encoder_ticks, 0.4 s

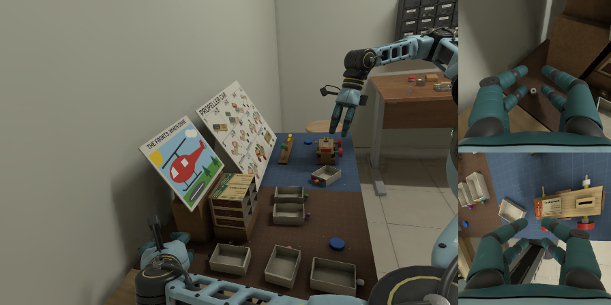R joints 132 72 -122 131 -70 65 -40, 392 -170 114, 16 37 -91, 12 -93 -36, 19, tips 19 -18 131, 19 18 131, -19 18 131, -19 -18 131. L joints 59 74 -71 72 -28 42 -172, 610 407 44, 69 -58 -43, -65 -76 0, 20, tips 19 18 131, 19 -18 131, -19 -18 131, -19 18 131. Torso joints 565. Base. Camera 207 664 450, 55 -72 -41, -82 -55 -14
3554,2866,663,3544,1248,2788,1590,19,19,-18,131,19,18,131,-19,18,131,-19,-18,131,2720,2890,1241,2867,1729,2531,96,20,19,18,131,19,-18,131,-19,-18,131,-19,18,131,565,0,0,2048

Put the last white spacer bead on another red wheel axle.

3554,2867,662,3544,1247,2788,1591,20,19,-18,131,19,18,131,-19,18,131,-19,-18,131,2669,2860,1295,2837,1711,2535,87,20,19,18,131,19,-18,131,-19,-19,131,-19,19,131,566,0,0,2048
